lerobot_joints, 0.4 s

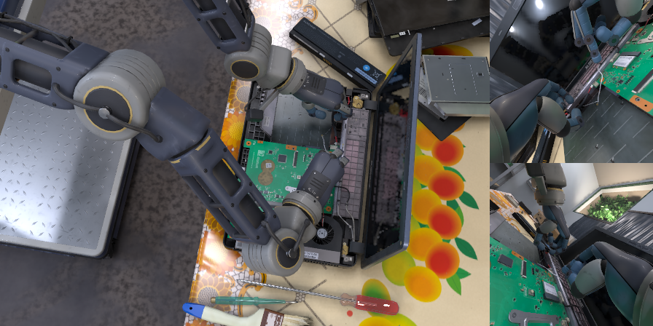R joints 5 92 -37 46 -58 -93 52, 863 -143 53, 28 60 -75, 32 68 66, 0, tips 17 37 67, 14 40 104, 5 36 62, -8 34 56. L joints -18 68 0 86 20 -30 -11, 859 -51 26, 31 -3 -95, -95 9 -31, 6, tips 14 -26 90, 15 -53 92, 5 -36 62, -9 -34 55. Torso joints 549. Camera 791 -483 936, -8 33 -94, 99 16 -2
{"right_j1.pos": 4.8, "right_j2.pos": 91.9, "right_j3.pos": -37.5, "right_j4.pos": 46.3, "right_j5.pos": -58.0, "right_j6.pos": -93.1, "right_j7.pos": 51.5, "right_grip.pos": 0, "right_thumb_x.pos": 17.4, "right_thumb_y.pos": 36.7, "right_thumb_z.pos": 67.5, "right_index_x.pos": 14.5, "right_index_y.pos": 39.9, "right_index_z.pos": 104.5, "right_middle_x.pos": 5.2, "right_middle_y.pos": 36.3, "right_middle_z.pos": 62.4, "right_ring_x.pos": -8.4, "right_ring_y.pos": 33.8, "right_ring_z.pos": 55.8, "left_j1.pos": -17.7, "left_j2.pos": 67.6, "left_j3.pos": -0.2, "left_j4.pos": 85.7, "left_j5.pos": 20.4, "left_j6.pos": -29.6, "left_j7.pos": -10.8, "left_grip.pos": 7, "left_thumb_x.pos": 14.3, "left_thumb_y.pos": -25.9, "left_thumb_z.pos": 90.2, "left_index_x.pos": 14.8, "left_index_y.pos": -52.9, "left_index_z.pos": 91.7, "left_middle_x.pos": 5.2, "left_middle_y.pos": -36.1, "left_middle_z.pos": 61.9, "left_ring_x.pos": -8.7, "left_ring_y.pos": -34.0, "left_ring_z.pos": 55.2, "t1.pos": 548.8}

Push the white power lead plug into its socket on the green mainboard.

{"right_j1.pos": 4.8, "right_j2.pos": 91.9, "right_j3.pos": -37.5, "right_j4.pos": 46.2, "right_j5.pos": -58.0, "right_j6.pos": -93.1, "right_j7.pos": 51.5, "right_grip.pos": 0, "right_thumb_x.pos": 17.4, "right_thumb_y.pos": 36.8, "right_thumb_z.pos": 67.4, "right_index_x.pos": 14.2, "right_index_y.pos": 39.9, "right_index_z.pos": 105.0, "right_middle_x.pos": 5.2, "right_middle_y.pos": 36.2, "right_middle_z.pos": 62.4, "right_ring_x.pos": -8.6, "right_ring_y.pos": 33.9, "right_ring_z.pos": 55.8, "left_j1.pos": -16.8, "left_j2.pos": 69.5, "left_j3.pos": 0.2, "left_j4.pos": 85.6, "left_j5.pos": 19.0, "left_j6.pos": -32.9, "left_j7.pos": -9.8, "left_grip.pos": 8, "left_thumb_x.pos": 14.3, "left_thumb_y.pos": -25.7, "left_thumb_z.pos": 90.2, "left_index_x.pos": 14.8, "left_index_y.pos": -53.4, "left_index_z.pos": 91.6, "left_middle_x.pos": 5.1, "left_middle_y.pos": -36.2, "left_middle_z.pos": 61.5, "left_ring_x.pos": -8.7, "left_ring_y.pos": -34.0, "left_ring_z.pos": 55.3, "t1.pos": 548.9}
